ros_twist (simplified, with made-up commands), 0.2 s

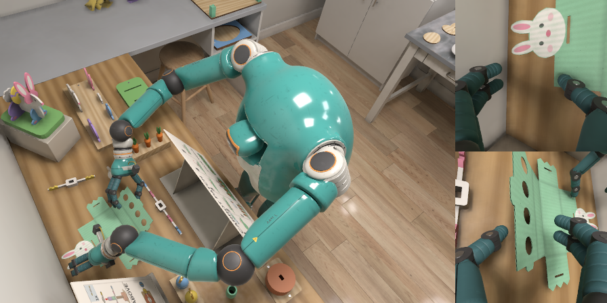R 532 -41 858, 19 70 -69, 85 24 48, 60, tips 0 -39 145, 12 38 146, -12 38 146. L 683 119 840, 54 -19 -82, -84 -20 -50, 72, tips 0 44 145, 12 -45 147, -12 -45 147. Base. Camera 496 543 1899, -28 -51 -81, -92 38 7

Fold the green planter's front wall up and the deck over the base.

right_twist: {linear: {x: 0.073, y: 0.017, z: 0.083}, angular: {x: 0.03, y: 0.20, z: -0.13}}
right_gripper: {position: 0.060}
right_thumb: {thumb_x: 0.000, thumb_y: 0.000, thumb_z: 0.000}
right_index: {index_x: 0.000, index_y: 0.000, index_z: 0.000}
right_middle: {middle_x: 0.000, middle_y: 0.000, middle_z: 0.000}
left_twist: {linear: {x: 0.000, y: 0.000, z: 0.000}, angular: {x: 0.00, y: 0.00, z: 0.00}}
left_gripper: {position: 0.076}
left_thumb: {thumb_x: 0.000, thumb_y: 0.006, thumb_z: 0.003}
left_index: {index_x: 0.000, index_y: 0.000, index_z: 0.000}
left_middle: {middle_x: 0.000, middle_y: 0.000, middle_z: 0.000}
cmd_vel: {linear: {x: 0.000, y: 0.000}, angular: {z: 0.00}}
